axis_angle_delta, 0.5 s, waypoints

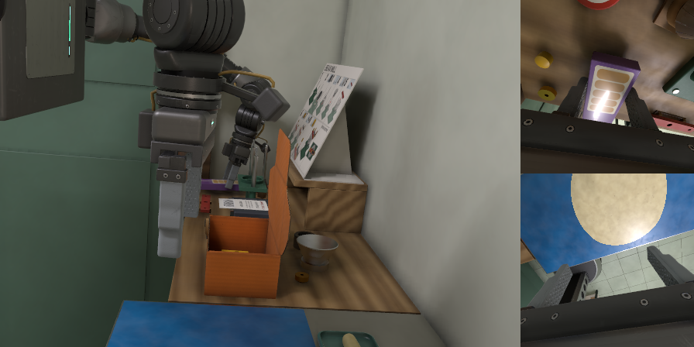R 453 -456 1079, 0 0 -100, 0 -100 0, 110. L 441 556 865, -24 -9 -97, 23 -97 3, 54. Base. Camera 525 -962 1259, 1 97 -23, 100 1 9

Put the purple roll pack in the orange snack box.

right position: -0.1 0.0 0.0
left position: 0.6 -1.6 8.0; rotation: 0.10 0.46 0.88 13.2; gripper: 4.4
base: 0.0 0.0 0.0
